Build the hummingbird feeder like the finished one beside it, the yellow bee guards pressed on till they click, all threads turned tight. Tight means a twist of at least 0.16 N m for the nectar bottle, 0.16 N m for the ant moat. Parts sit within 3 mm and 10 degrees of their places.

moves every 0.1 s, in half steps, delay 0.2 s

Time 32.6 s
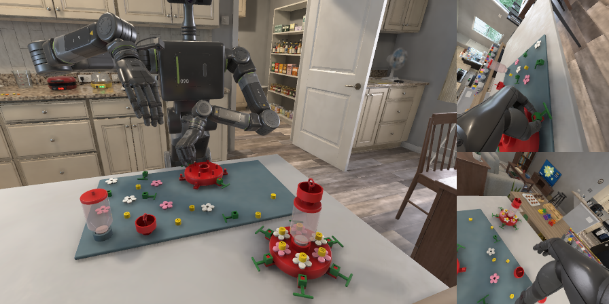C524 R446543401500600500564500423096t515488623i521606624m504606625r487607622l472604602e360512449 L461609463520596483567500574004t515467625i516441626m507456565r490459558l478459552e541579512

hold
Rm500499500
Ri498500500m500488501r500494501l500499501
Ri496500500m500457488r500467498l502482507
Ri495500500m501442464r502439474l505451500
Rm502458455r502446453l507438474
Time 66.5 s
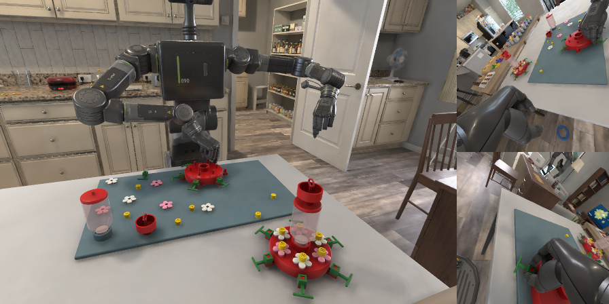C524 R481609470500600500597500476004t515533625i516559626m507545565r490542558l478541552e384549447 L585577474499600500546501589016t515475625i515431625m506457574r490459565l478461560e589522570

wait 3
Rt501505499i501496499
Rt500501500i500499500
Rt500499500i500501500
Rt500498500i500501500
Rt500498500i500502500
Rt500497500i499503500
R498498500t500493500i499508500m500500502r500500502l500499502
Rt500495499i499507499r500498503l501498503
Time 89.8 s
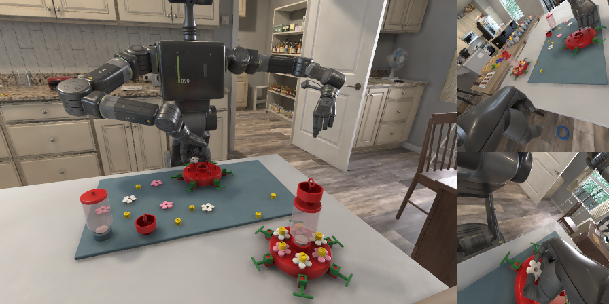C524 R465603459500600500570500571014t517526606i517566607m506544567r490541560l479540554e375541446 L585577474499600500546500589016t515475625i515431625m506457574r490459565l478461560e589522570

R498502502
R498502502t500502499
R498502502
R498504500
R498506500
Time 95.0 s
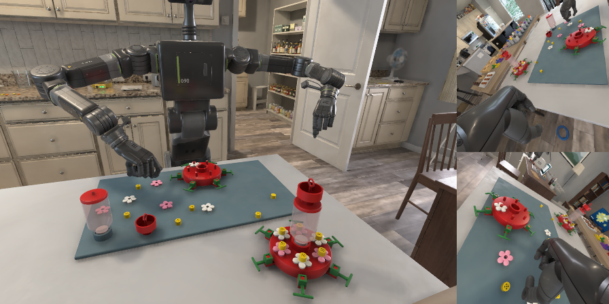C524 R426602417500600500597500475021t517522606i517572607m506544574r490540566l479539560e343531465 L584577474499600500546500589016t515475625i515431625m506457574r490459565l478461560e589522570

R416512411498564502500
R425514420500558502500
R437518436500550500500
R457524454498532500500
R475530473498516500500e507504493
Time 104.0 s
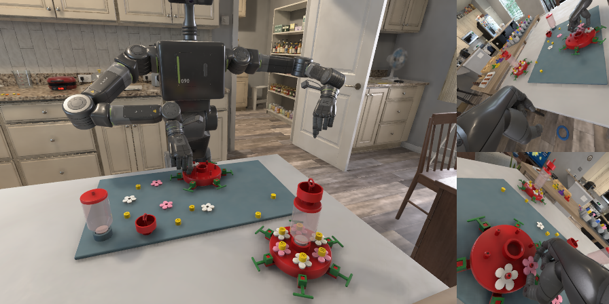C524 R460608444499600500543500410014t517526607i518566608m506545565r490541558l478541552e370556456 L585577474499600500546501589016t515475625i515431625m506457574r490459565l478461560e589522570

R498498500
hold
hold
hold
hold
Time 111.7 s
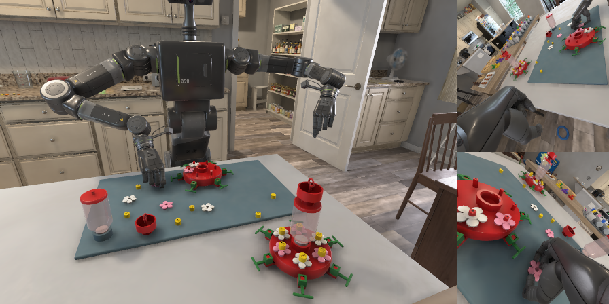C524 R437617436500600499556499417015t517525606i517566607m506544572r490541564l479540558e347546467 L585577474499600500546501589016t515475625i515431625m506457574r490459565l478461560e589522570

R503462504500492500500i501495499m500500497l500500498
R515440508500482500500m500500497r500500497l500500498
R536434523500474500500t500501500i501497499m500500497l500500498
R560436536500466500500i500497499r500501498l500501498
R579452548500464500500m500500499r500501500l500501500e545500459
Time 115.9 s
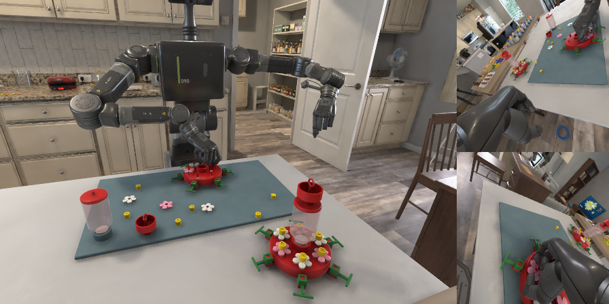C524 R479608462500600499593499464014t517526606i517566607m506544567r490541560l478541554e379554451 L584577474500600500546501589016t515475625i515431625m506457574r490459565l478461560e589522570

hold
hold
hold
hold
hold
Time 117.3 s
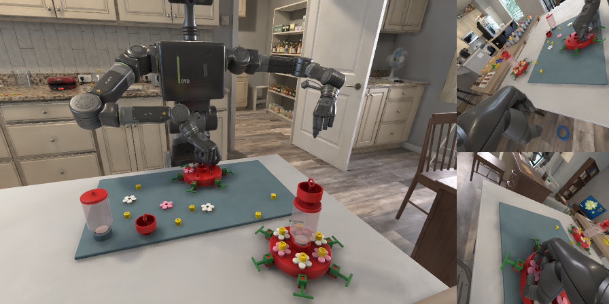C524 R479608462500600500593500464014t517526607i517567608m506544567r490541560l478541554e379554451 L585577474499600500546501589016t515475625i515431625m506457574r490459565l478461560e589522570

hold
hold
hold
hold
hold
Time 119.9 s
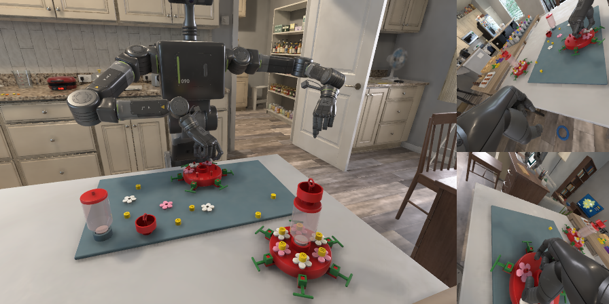C524 R480600453500600499592500460022t517521607i517573607m506544571r490541562l478539557e379549448 L585577474499600500546501589016t515475625i515431625m506457574r490459565l478461560e589522570

R510500384500520498500m500500502e512480487
R510502386500518498500r500500502l500500501
R510504386500518500500
R508506386500520500500r500499501
R508512388500520500500r500499501
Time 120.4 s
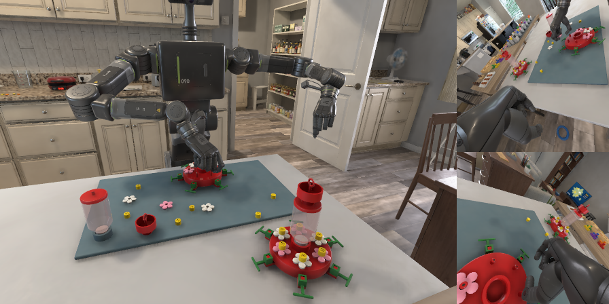C524 R482600426500600500584500446021t517522607i517572607m506544574r490541565l478539559e383545445 L585577474499600500546500589016t515475625i515431625m506457574r490459565l478461560e589522570

R507522398498518500500
R507532414498516500500e541506495
R505538442498512500500e532510498
R502540470e520514502
R499532492e509514505
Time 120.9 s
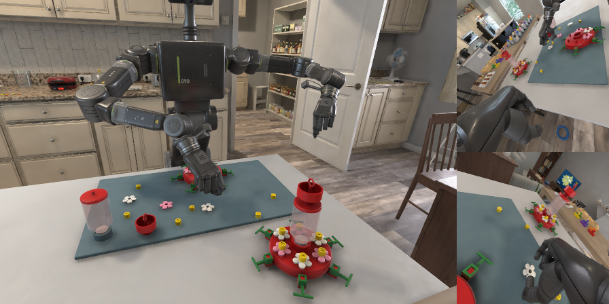C524 R484606403500600501576500434021t517522607i517572607m506544574r490540566l479539559e392546444 L585577474499600500546500589016t515475625i515431625m506457574r490459565l478461560e589522570

R498516500
hold
hold
R498498502
hold
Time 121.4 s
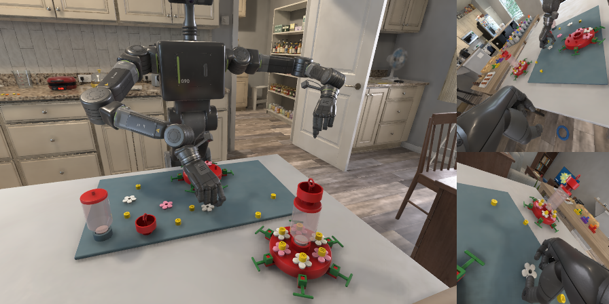C524 R485611402500600500575500434021t517522607i517572607m506544574r490540566l479539559e393547444 L585577474499600500546500589016t515475625i515431625m506457574r490459565l478461560e589522570

hold
hold
hold
R498496502
R498496504
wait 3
R498508500t500496500i500503500
R498518500t499494500i499505500
R498526502
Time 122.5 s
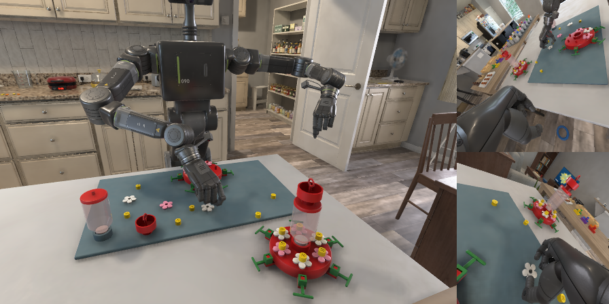C524 R484610402500600500575500434021t517522607i517572607m506544574r490540566l479539559e393548444 L585577474499600500546500589016t515475625i515431625m506457574r490459565l478461560e589522570

R498526502
R498520502
R498512502
R500506502
hold
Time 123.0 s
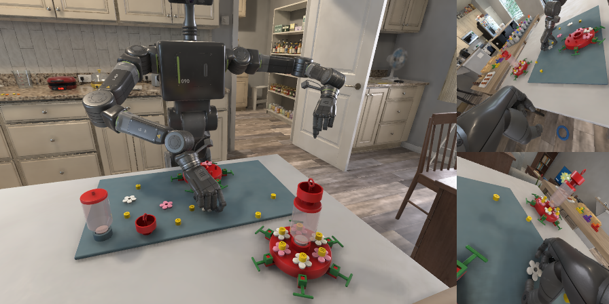C524 R484616402500600500575500434030t516516607i516577607m506544574r490540566l479539559e394550445 L585577474499600500546500589016t515475625i515431625m506457574r490459565l478461560e589522570

hold
hold
Rt501502499i501497500
Rt501505499i501495500
Rt501505500
R496500501t500504500i500495500
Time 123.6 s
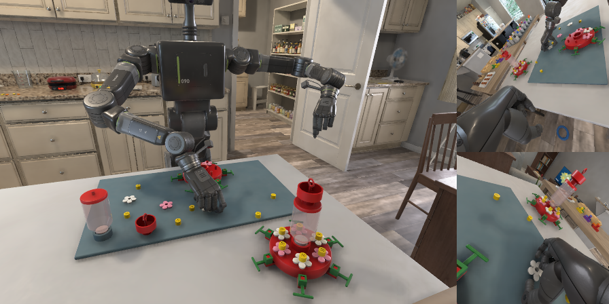C524 R485617402500600500575500434027t516518606i517575607m506544574r490540566l479539559e394550445 L585577474499600500546500589016t515475625i515431625m506457574r490459565l478461560e589522570

R496500501t500503500i500495500
hold
Ri501496501
Rt501502500i501496501
Rt501503500i501496500
Rt501504500i500495500
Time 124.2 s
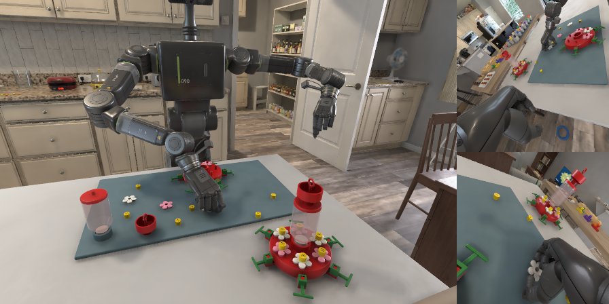C524 R485617402500600500575500434018t516523606i517569607m506544574r490540566l479539559e394550445 L585577474499600500546500589016t515475625i515431625m506457574r490459565l478461560e589522570

Rt500499500i499500500
Rt500501499i500498499m500500499r500500499l500500499
R498498502t500503499i501497499m500500497r500500497l501500497
R498486502500502500500
R498468504500506498500i500496499m500500497r500500497l501501497
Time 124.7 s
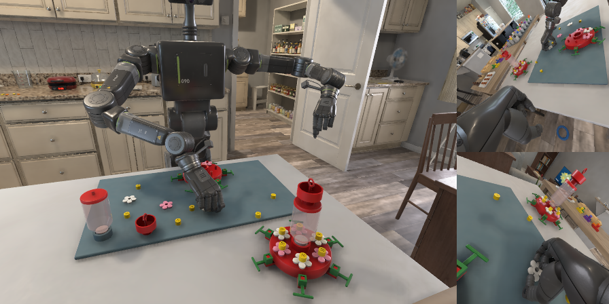C524 R485617402500600500575500434016t517525606i517567607m506544574r490540565l478539559e394551445 L585577474499600500546500589016t515475625i515431625m506457574r490459565l478461560e589522570

R500446514500518498500i500496499m500500497r500500497
R501432528500532500500i500497499m500500497l500500498
R505432559500544500500t500501499m500500497r499501498l500500499e500492496
R506442583500550500500
R507460604500554500500t500502499
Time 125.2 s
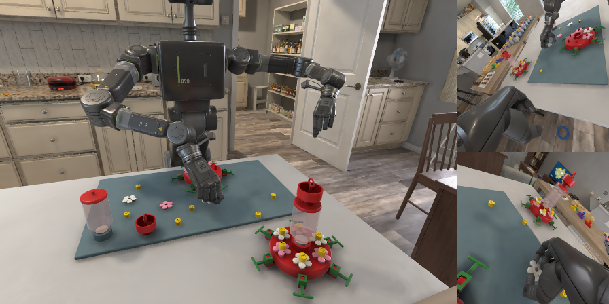C524 R485607406500600500564500424014t517526606i517566607m506544569r491540561l479540555e392549445 L585577474499600500546500589016t515475625i515431625m506457574r490459565l478461560e589522570

R507472610500556500500i501496499
R506484614500558502500m500500499r500501499l500501499e561534514
R506490612500556502500t500503499r500501498e572536517
R509496610502554502500m500500498l500501498e580540524
R508502602502548500500e577544532
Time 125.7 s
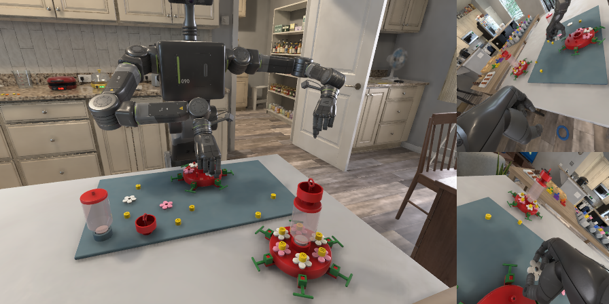C524 R487599430501600499524499403014t517526607i518566608m506544567r490541560l478541554e403555447 L585577474499600500546500589016t515475625i515431625m506457574r490459565l478461560e589522570

R506508583502538500500r500501499e565538532
R502516563500524502500
R500516532500512502500
R498514514t499501499i500497499
R498508502m500500501r500499501l501499501
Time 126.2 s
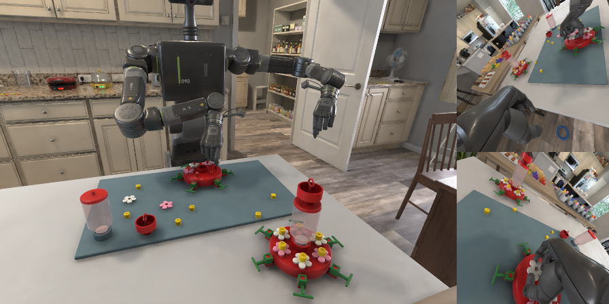C524 R488601450501600499492499400014t517526607i518566608m506544565r490542558l478541552e415563454 L585577474499600500546501589016t515475625i515431625m506457574r490459565l478461560e589522570

Rm500500502r500499502l501499502
Rt500501499
R500500500m500500502
hold
hold
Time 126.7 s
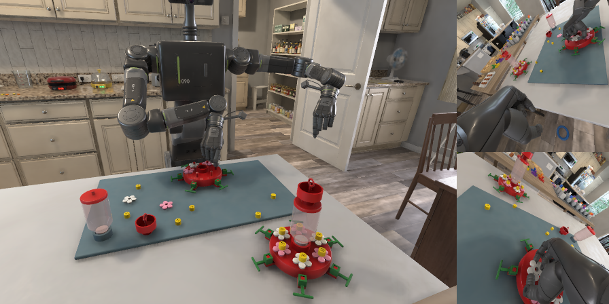C524 R488602451500600500491500400014t517526607i517566608m506544567r490541560l479540554e415564454 L585577474499600500546501589016t515475625i515431625m506457574r490459565l478461560e589522570

hold
R498500500
R498502498
R499504496
hold
R498502500
hold
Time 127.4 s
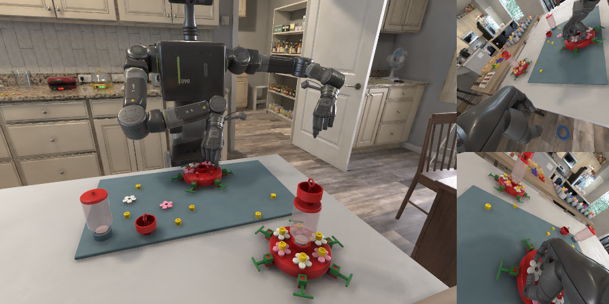C524 R489603451500600500491500400014t517526607i517566608m506544568r490541560l479540554e415564454 L585577474499600500546500589016t515475625i515431625m506457574r490459565l478461560e589522570

R498502502
R498502500
R498502500
R498502500
hold
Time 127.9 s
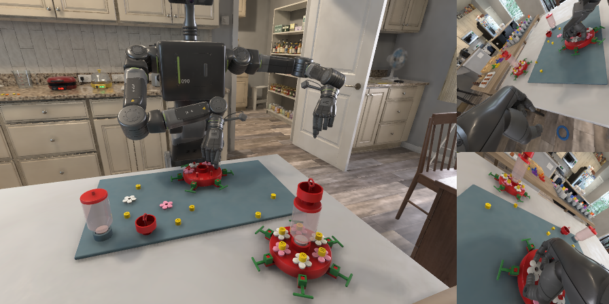C524 R489604451500600500491500400014t517526607i517566608m506544568r490541560l479540554e415564454 L585577474499600500546500589016t515475625i515431625m506457574r490459565l478461560e589522570

R498502500
R498502500
hold
R498504500
R498506500
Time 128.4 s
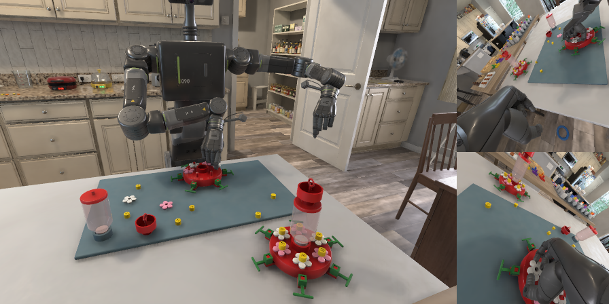C524 R489605451500600500491500400014t517526607i517566608m506544568r490541560l479540554e415565455 L585577474499600500546500589016t515475625i515431625m506457574r490459565l478461560e589522570

R498510500
R498510500
R498512500
R498512500
R498512500
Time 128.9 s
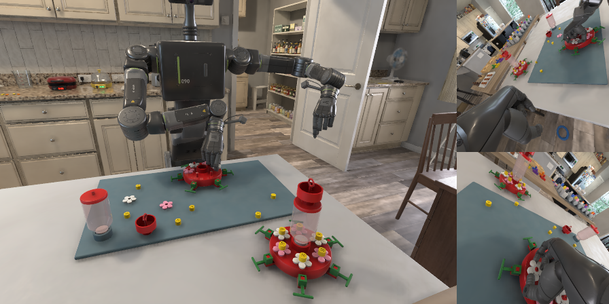C524 R489607451500600500491500400014t517526607i517566608m506544568r490541560l479540554e414566455 L585577474499600500546500589016t515475625i515431625m506457574r490459565l478461560e589522570

R498512502
R498498500
hold
hold
hold
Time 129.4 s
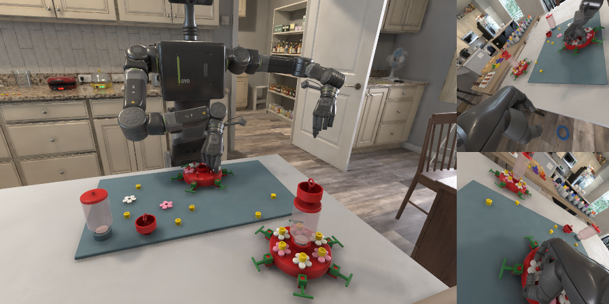C524 R489608451500600499491499400014t517526606i517566607m506544568r490541560l479540554e414566456 L585577474499600500546501589016t515475625i515431625m506457574r490459565l478461560e589522570

hold
hold
hold
Ri500499500
R498500502t500499500i500501500
hold
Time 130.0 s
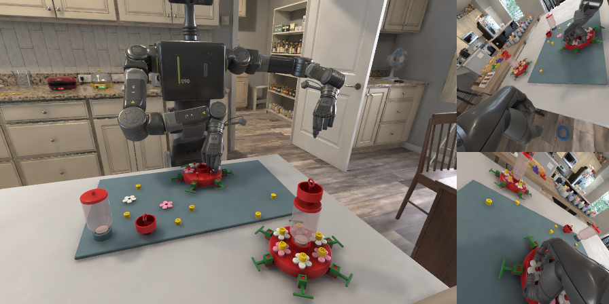C524 R489608450500600500491500400014t517526606i517567608m506544568r490541560l479540554e414566456 L585577474499600500546501589016t515475625i515431625m506457574r490459565l478461560e589522570

Rt500498500i500502500
Rt500497500i500502500
Rt499495500i499504500
Rt499497500i499504500
Ri499504500
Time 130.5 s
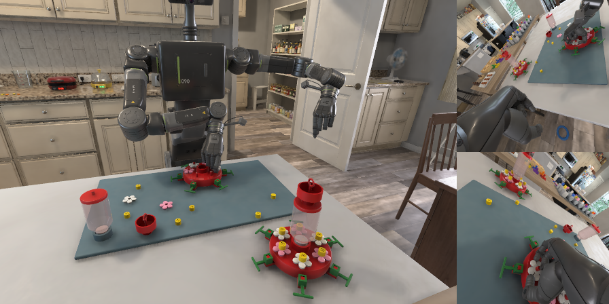C524 R489608451500600500491500400019t517522606i517569607m506544568r490541560l479540554e414566456 L585577474499600500546501589016t515475625i515431625m506457574r490459565l478461560e589522570

hold
R498496500
R498478500
R496458498
R479452487500486500500i500499500m500500503r500500502l500500502
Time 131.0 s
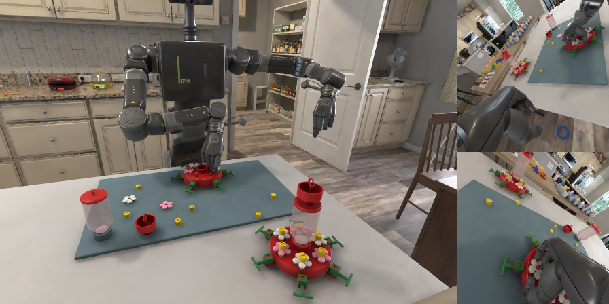C524 R489607451500600500491500400023t516521606i517573607m506544568r490541560l479540554e414566455 L585577474499600500546500589016t515475625i515431625m506457574r490459565l478461560e589522570

R459462475500470500500m500500505r500498503l500499504
R431480457500452500500r500498503l500499504e386456464
R414492447502438500500m500500503r500499503e350446471
R402502442502430500500l500500502e328438487
R402506442500428500500r500500502e330434507
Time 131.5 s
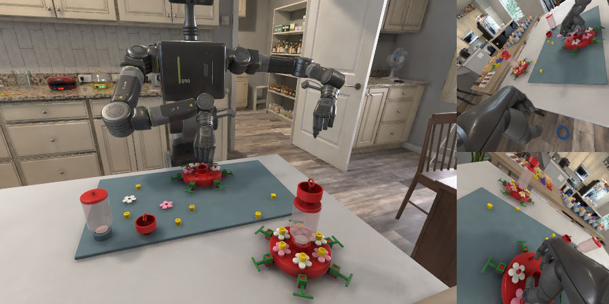C524 R478600444500600500519500402022t516521606i517572607m506544573r490539564l479539558e395558449 L585577474499600500546501589016t515475625i515431625m506457574r490459565l478461560e589522570

R404508444500430500500m500500501r500500502e342430523
R404506444500430498500e361426533
R404508444502430498500r500501501
R406508444502430498500
R416506447500438498500e439432525
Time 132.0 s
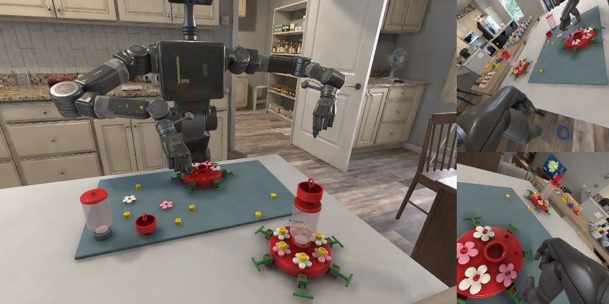C524 R454602430499600500571501430022t516521606i517572607m506544574r490540566l478539560e359541454 L585577474499600500546501589016t515475625i515431625m506457574r490459565l478461560e589522570

R425504452498446498500e460444517
R435504458500452500500e474460511
R434508460500452500500e485478508
R436508460500452500500e491498507
R436508460500452500500e495518509
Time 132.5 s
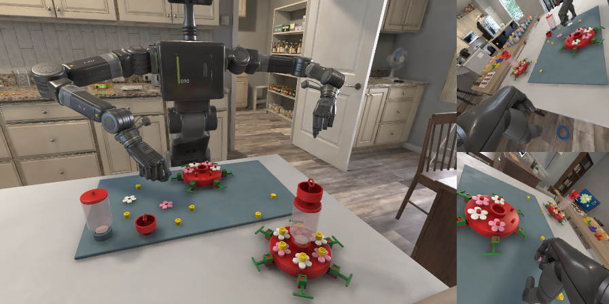C524 R436604419499600500595501468022t516521606i517572607m506544574r490540566l478539560e349529459 L585577474499600500546500589016t515475625i515431625m506457574r490459565l478461560e589522570

R440512464500452500500e501534508
R445516469500456498500e510530499
R461524477500470498500
R476528485500484500500
R489522495
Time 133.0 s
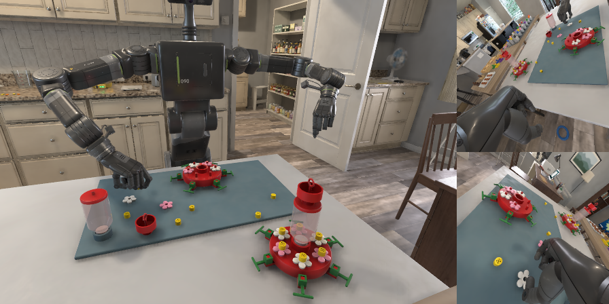C524 R423607410500600500600500503022t516521606i517572607m506544574r490540566l478539560e349534460 L584577474500600500546500589016t515475625i515431625m506457574r490459565l478461560e589522570

R494512499
R498502500
hold
hold
hold
hold
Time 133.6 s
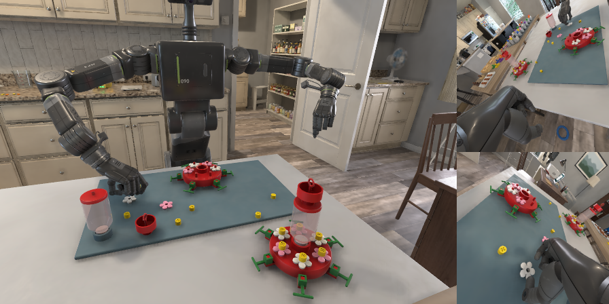C524 R421611409500600500600500505022t516521606i517572607m506544574r490540566l478539560e350536459 L584577474499600500546500589016t515475625i515431625m506457574r490459565l478461560e589522570

R500498500
hold
R500500500
R500500500
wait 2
R500508500t500495500i499505500
R500518500
R500526502
R500526502
R500520500
